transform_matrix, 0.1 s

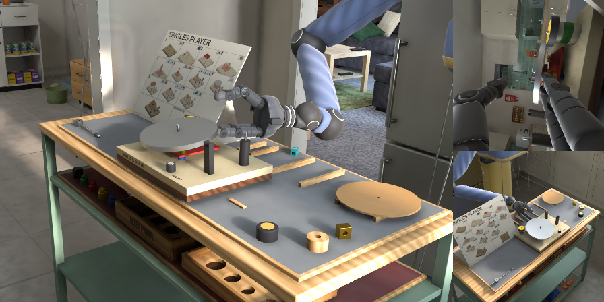R 700 -441 125, 97 -21 10, 9 -4 -100, 66, tips 0 -52 180, 15 36 192, -15 36 192. Base. Camera 1515 590 500, -59 -73 -33, -78 62 3
matrix: -0.215 0.090 0.973 0.700 -0.977 -0.037 -0.212 -0.441 0.017 -0.995 0.096 0.125; gripper: 0.066; thumb: 0.000 -0.052 0.180; index: 0.015 0.036 0.192; middle: -0.015 0.036 0.192
base: 0.000 0.000 0.000

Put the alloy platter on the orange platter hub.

matrix: -0.215 0.077 0.974 0.695 -0.977 -0.036 -0.212 -0.440 0.019 -0.996 0.082 0.119; gripper: 0.065; middle: -0.015 0.034 0.192
